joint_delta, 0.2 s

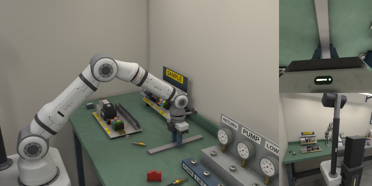R joints 8 41 83 0 55 -10, 674 -88 893, 1 0 -100, 3 -100 0, 28. Torso joints 452. Base. Camera 24 -1026 1595, 41 84 -37, 90 -44 -1

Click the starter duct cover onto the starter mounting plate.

R499484498500514494488 B500500500
